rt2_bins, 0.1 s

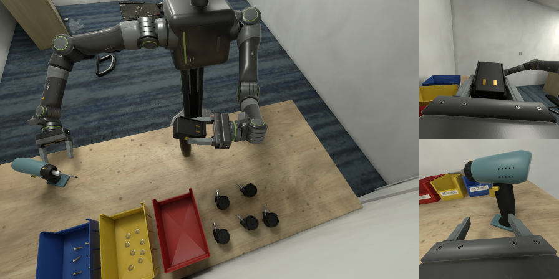R 438 -717 80, 95 4 -31, 2 -100 -7, 86. L 603 -187 333, -26 -97 3, -97 26 0, 63. Camera 908 -259 841, -45 20 -87, 30 95 6

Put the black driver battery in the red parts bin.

0 134 147 134 135 117 140 55 128 128 128 128 128 128 132
